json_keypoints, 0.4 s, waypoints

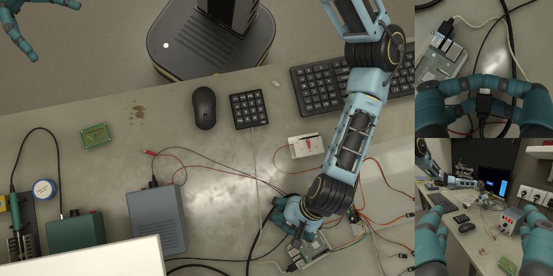R 413 -89 295, -2 100 -7, 99 3 15, 112, tips 19 -66 131, 19 66 131, -19 66 131, -19 -66 131. L 468 534 23, 42 2 -91, 10 -99 2, 0, tips 19 4 108, 19 -5 110, -19 -16 108, -19 15 108. Camera 494 322 1003, -10 -7 -99, -56 83 0
{"right": {"points": [414.8, -208.6, 303.9, 347.4, -90.8, 285.8, 477.6, -87.0, 305.1], "thumb": [18.6, -65.8, 131.2], "index": [18.6, 65.7, 131.2], "middle": [-18.6, 65.7, 131.2], "ring": [-18.6, -65.7, 131.2]}, "left": {"points": [417.9, 531.7, 132.0, 468.9, 524.2, 23.1, 467.0, 544.1, 22.7], "thumb": [18.6, 3.8, 108.1], "index": [18.6, -5.4, 110.0], "middle": [-18.6, -15.6, 108.0], "ring": [-18.6, 15.0, 108.0]}}

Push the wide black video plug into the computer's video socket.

{"right": {"points": [414.8, -208.5, 303.7, 347.5, -90.7, 285.7, 477.7, -86.9, 305.0]}, "left": {"points": [422.5, 524.8, 126.8, 471.5, 546.7, 19.0, 460.0, 563.0, 18.9], "thumb": [18.6, 5.4, 108.0], "index": [18.6, -5.3, 107.6], "middle": [-18.6, -14.8, 108.2], "ring": [-18.6, 14.2, 108.1]}}
